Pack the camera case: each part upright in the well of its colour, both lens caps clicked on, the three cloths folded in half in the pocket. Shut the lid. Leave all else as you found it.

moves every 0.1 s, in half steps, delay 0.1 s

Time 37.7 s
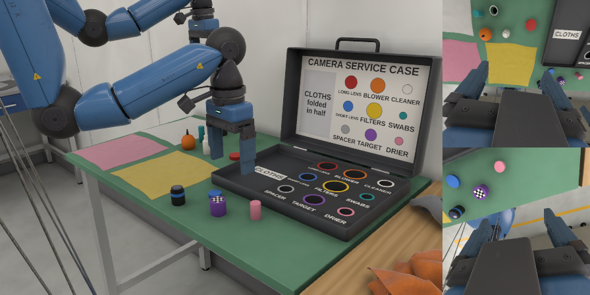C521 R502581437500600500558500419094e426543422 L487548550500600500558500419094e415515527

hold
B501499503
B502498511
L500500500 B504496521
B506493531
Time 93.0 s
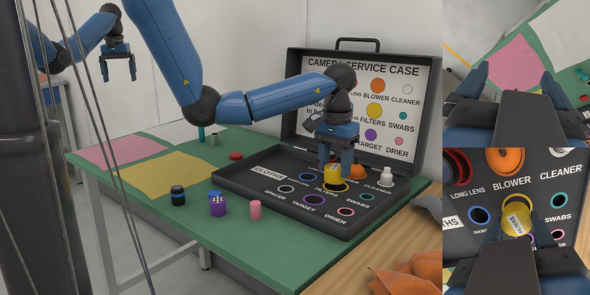C521 R566608477500600500566500425051e487559475 L404568615500600500600500491094e374535546

R502516500
R500510500
R500506500
hold
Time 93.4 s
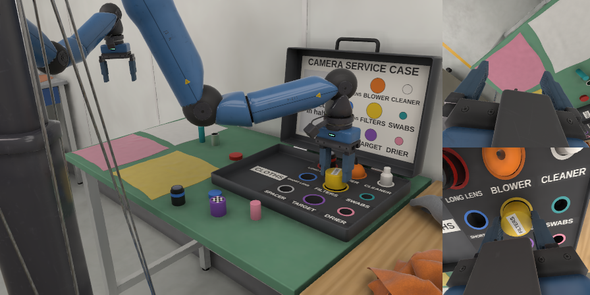C521 R566611477500600499567500426051e487559475 L404568616500600500600500491094e374535546

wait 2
R500500500
R498504500
R498508500
R500510498
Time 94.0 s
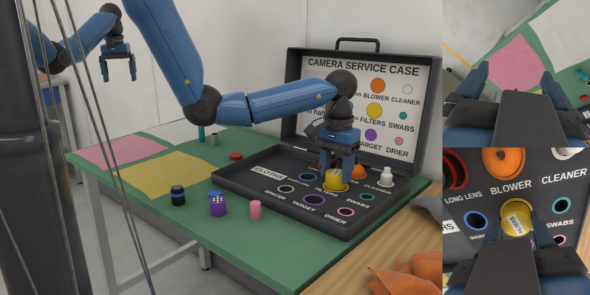C521 R566611477500600499567500426051e487559475 L404568616500600500600500491094e374535546

R500508498502502500500
R500508500
R500510500
R500508500
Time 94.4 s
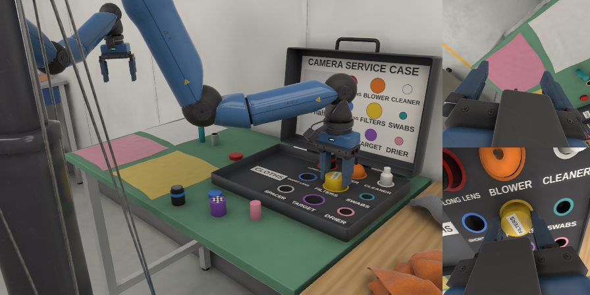C521 R566614477500600500566500425051e487559475 L404568616500600500600500491094e374535546

R500508500
R500508498
R500508498
R500508500
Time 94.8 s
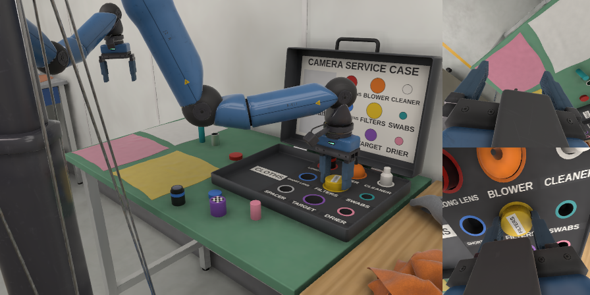C521 R566616477500600500566500425051e486559475 L404568616500600500600500491094e374535546

R500506500
R500504500
R500504500500500498500
hold
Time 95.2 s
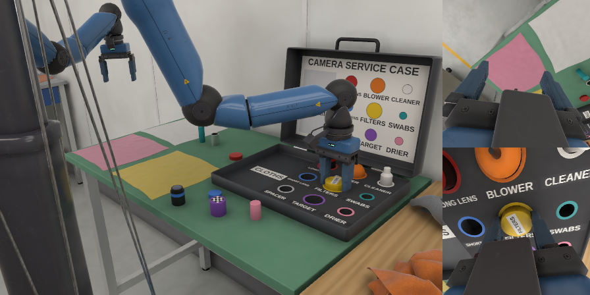C521 R566616477500600500566500425051e486559475 L404568615500600500600500491094e374535546

hold
R500500500500500500500
hold
hold
hold
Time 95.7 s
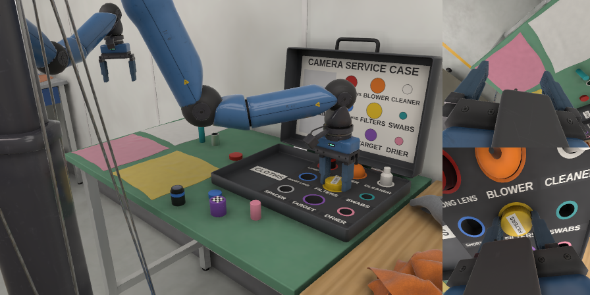C521 R566616477500600500566500425051e486559475 L404568616500600500600500491094e374535546

hold
hold
hold
hold
R500500500500500500512
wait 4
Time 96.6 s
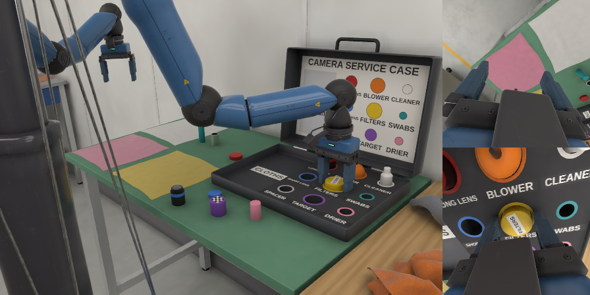C521 R566616477500600500566500425063e486559475 L404568616500600500600500491094e374535546

hold
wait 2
R500492500
R500484500
R498472500
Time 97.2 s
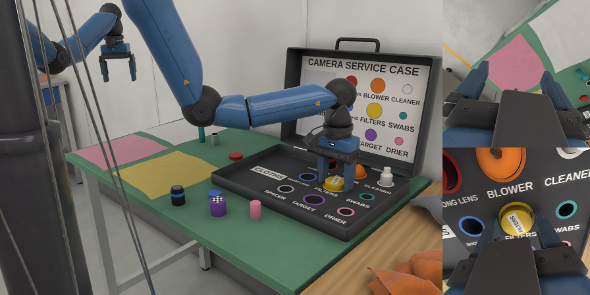C521 R566615477500600500566500425063e486559475 L404568616500600500600500491094e374535546

R496462501
R494466503
R493476503
R496488503
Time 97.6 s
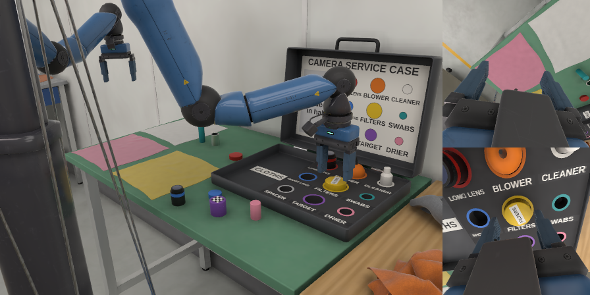C521 R565608477500600500566500425063e486559475 L404568616500600500600500491094e374535546

R500496500
hold
hold
R486498515
R474498533500500500497
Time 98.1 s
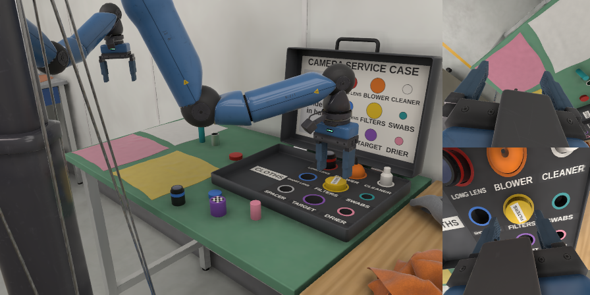C521 R565607477500600500566500425063e485559476 L404568615500600500600500491094e374535546

R459498554
R447498567
R442496572
R443496574
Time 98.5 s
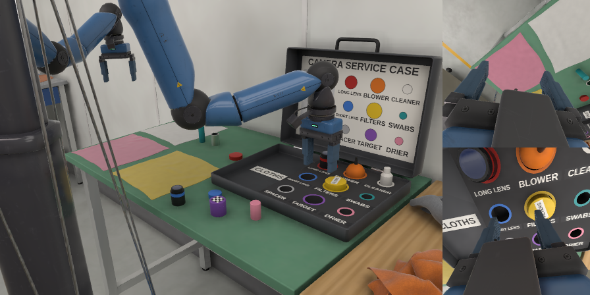C521 R555607490501600500566499425060e476562478 L404568616500600500600500491094e374535546

R445498573502498502496
R444498571502498502494
R442498572
R442498572
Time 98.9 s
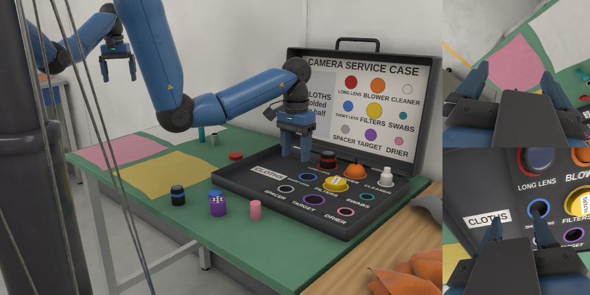C521 R543606506500600500567500426054e468563480 L404568615500600500600500491094e374535546

R445498573
R445496573500500500496
R445496573
R445498573
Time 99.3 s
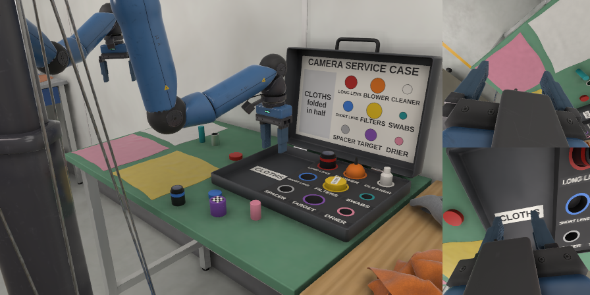C521 R530606522501600499567499426050e464564480 L404568616500600500600500491094e374535546

R444498571
R444496571502500502496
R445496573
R443496574
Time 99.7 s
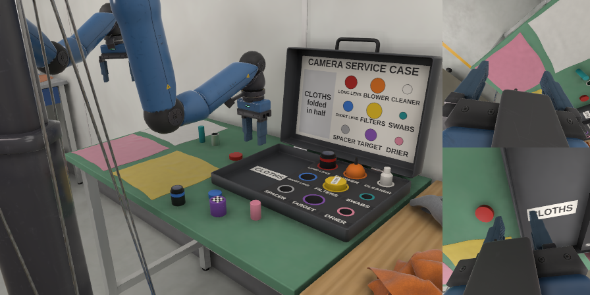C521 R517605538501600500567500425046e463564483 L404568616500600500600500491094e374535546

R443496574
R445498573500500502496
R445498573
R443496574
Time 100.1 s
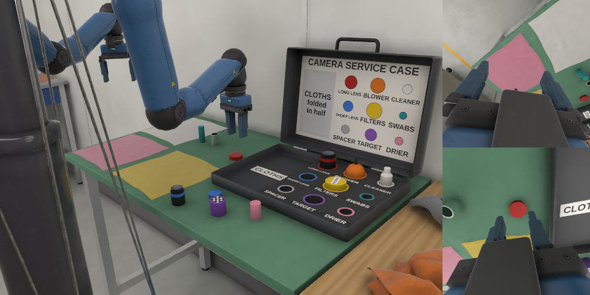C521 R505605554500600500567500425042e464563489 L404568616500600500600500491094e374535546

R443496574
R442498572
R442498572
R442496572
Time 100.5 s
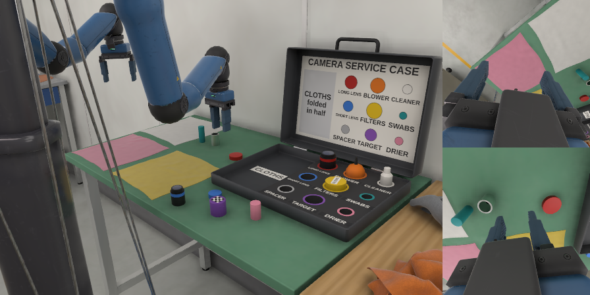C521 R492604570500600500567500425042e464561499 L404568616500600500600500491094e374535546

R442496570
R443496568
R453496556
R467498539
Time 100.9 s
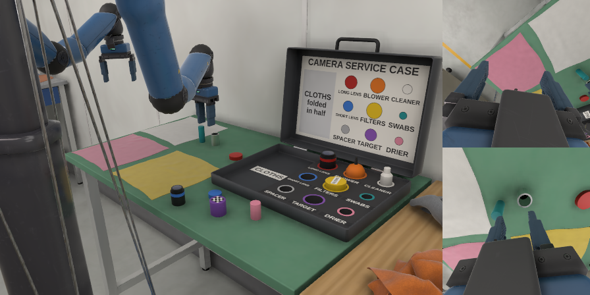C521 R479604586500600500567500426042e462557509 L404568616500600500600500491094e374535546

R483498519
R495498505
hold
hold
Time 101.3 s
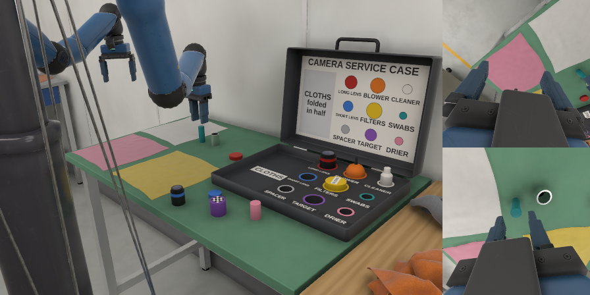C521 R476604589500600500567500425042e462556511 L404568616500600500600500491094e374535546

R502508500500500500497
R502518502500500500494
R502528502
R502536502
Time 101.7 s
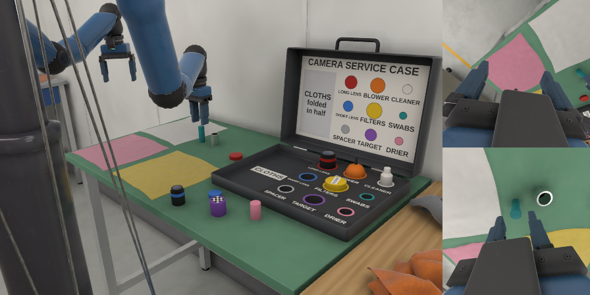C521 R476606590500600500567500425036e462556511 L404568616500600500600500491094e374535546

R502540500
R500538500
R500530500
R500520500
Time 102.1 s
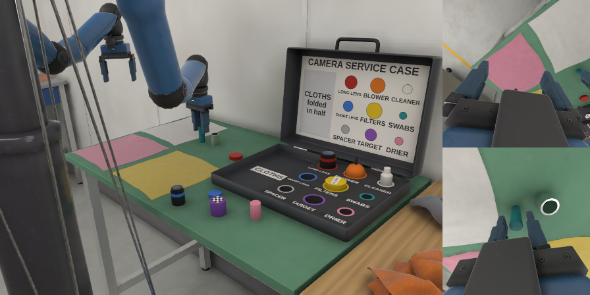C521 R477615590500600500567500425036e462556511 L404568616500600500600500491094e374535546

R500510500
hold
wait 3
R500500498500500500464
hold
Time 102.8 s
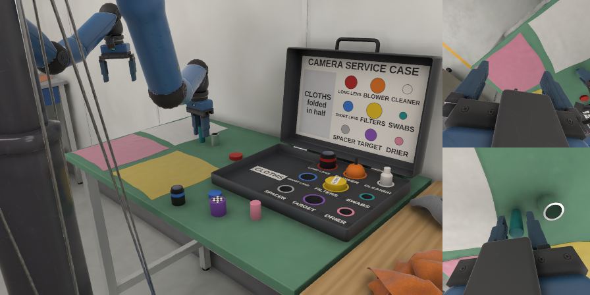C521 R477617590500600500567500425036e462556511 L404568616500600500600500491094e374535546

hold
hold
hold
hold
hold
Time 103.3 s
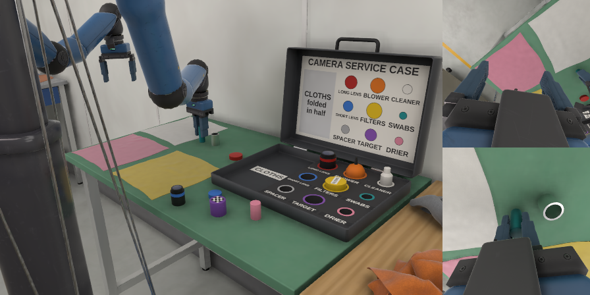C521 R477617590500600500567500425021e462556511 L404568616500600500600500491094e374535546

hold
R500478500
R502456498
R512440486500502500500
R523436469
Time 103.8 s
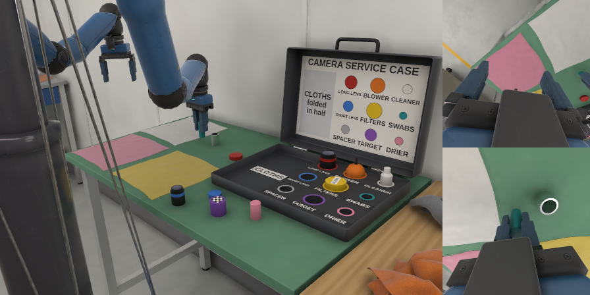C521 R478609589500600500566500425021e462557510 L404568616500600500600500491094e374535546

R539454450
R553480433
R557496424
R557498424
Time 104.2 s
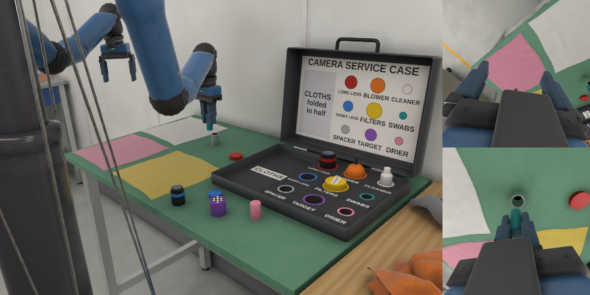C521 R488602575499600501566501425021e464560501 L404568616500600500600500491094e374535546

R557500426
R557500426
R557500424
R557500424
